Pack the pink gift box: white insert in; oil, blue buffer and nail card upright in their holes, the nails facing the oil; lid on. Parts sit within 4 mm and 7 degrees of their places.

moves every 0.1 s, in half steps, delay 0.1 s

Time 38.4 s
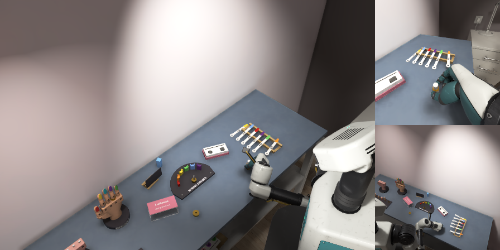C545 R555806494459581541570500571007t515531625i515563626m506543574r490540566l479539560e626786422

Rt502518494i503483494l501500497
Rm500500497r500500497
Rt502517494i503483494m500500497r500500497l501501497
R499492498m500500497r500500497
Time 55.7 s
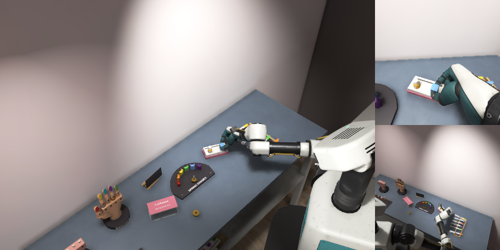C545 R527803519451587488475499597007t515531625i515560626m507545563r490543556l478542551e632759470

Rt501506498i501494498
R501494497t500499500i500501500
Rt500497500i500503500
Rt500496500i499504500
R500496500t500492499i499509499m500500502r500499502l500499501
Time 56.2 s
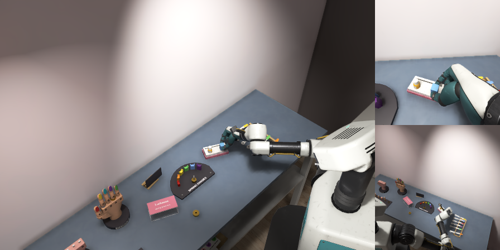C545 R527802519451586488475499597010t515529625i515562626m507545563r490543556l478542551e632758471

Rt500495500i500507500m500499507r500498506l501498505
Rt500498500i500504500m499500506r500498504l500498504
Rm499500506r500497504l501498504
R499492498m500500502r500498504l500499504
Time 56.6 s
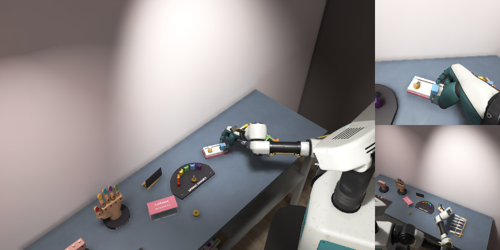C545 R527802519451586488475499597019t515523624i515570626m507544568r490541560l478540554e632758471

R499484498t500501500m500500502
R496470498501498497500t500506500i500493500m500499504r500501504l500500503
R494458499503498493500r500501503
R487454502504500485500t500505500m500500503
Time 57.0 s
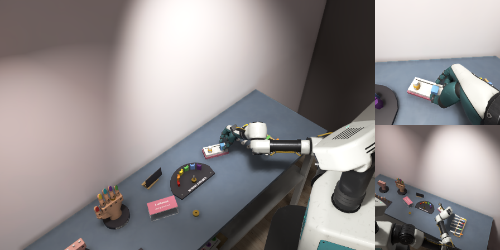C545 R527800520452587488475499597016t515525625i515569626m506544571r490540564l478539558e633755473

R478460508508500473500t500504499i501494498
R471470508509498464500t500501500i500499500
R468480507510496462500
R467486505510498462500
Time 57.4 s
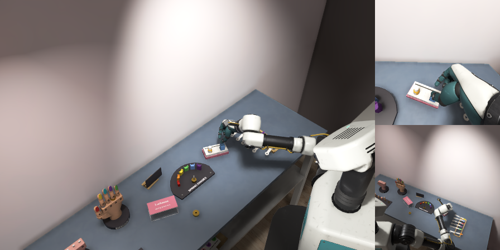C545 R524793521466594492474499597007t515531624i516561625m506544574r490540566l478539559e622761472

R470490506511498463500i500501500
R473492504511498466500
R478496503508498470500
R484496501507498478500
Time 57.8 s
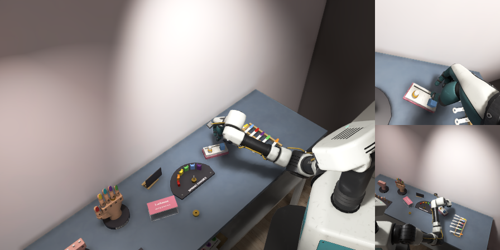C545 R519791523490600498472499596009t515530625i515563626m506544574r490540566l478539559e596773464

R491496501505498487500
R497496499503500493500
hold
hold
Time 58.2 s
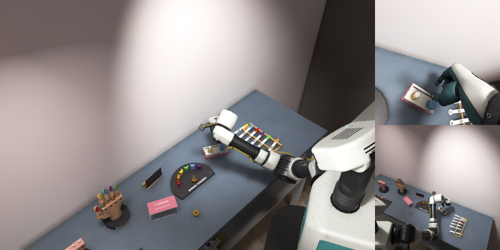C545 R516791524502600501471500596009t515530625i515563626m506544574r490540566l478539559e586774460

hold
hold
hold
R502496499
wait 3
B500500503
B499499514
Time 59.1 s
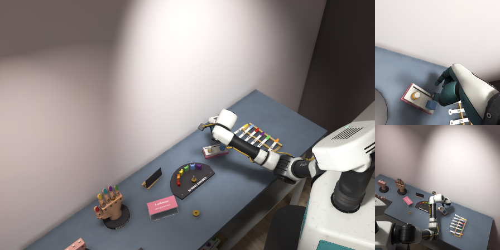C545 R516791524502600501471500596009t515530625i515563626m506544574r490540566l478539559e586774460

B498497529
B497496544
B497495555
B496494563
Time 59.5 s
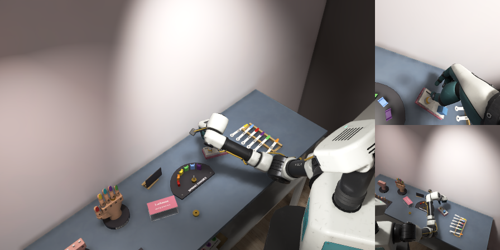C545 R503791517501600501462500592009t515530625i515563626m506544574r490540566l478539559e580774460

B496494570
B496494573
B496494572
B496494566
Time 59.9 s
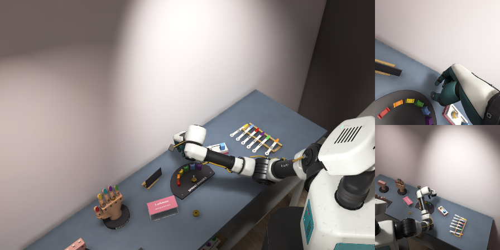C545 R476791497501600501443500582009t515530625i515563626m506544574r490540566l478539559e563774458

B497495559
B497496547
B498497534
R503496498 B499498520
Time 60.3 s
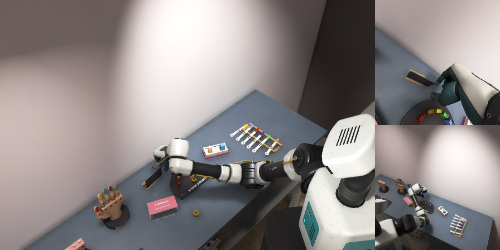C545 R458791478501600502431500572009t515530625i515563626m506544574r490540566l478539559e550774453

hold
hold
hold
hold
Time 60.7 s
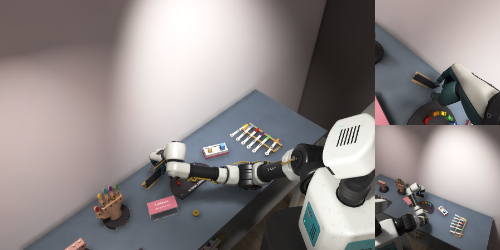C545 R456791475501600502429500570009t515530625i515563626m506544574r490540566l478539559e548774452

R499496498502500499500
R496496498505500497500
R492496496509500492500
R488498494513500487500
R481498494519498482500
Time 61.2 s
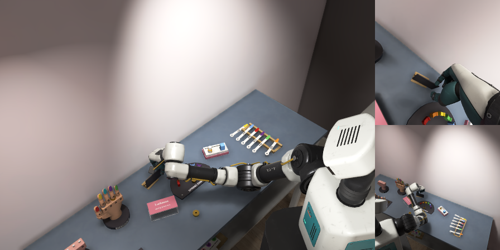C545 R455791475504600504429499570009t515530625i515563626m506544574r490540566l478539559e545774450

R477498494522498480500
R473498492525498476500
R472500490528498474500
R473502492528498474500
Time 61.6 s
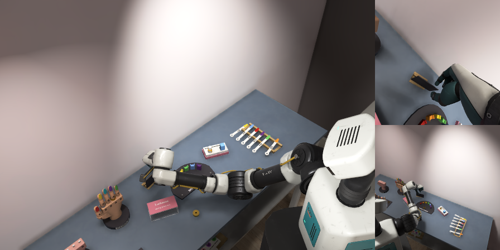C545 R451792475520596520428500570009t515530625i515563626m506544574r490540566l478539559e532770436

R475504493526498477500
R479504495521498481500
R484504494519498485500
R489504495512498489500
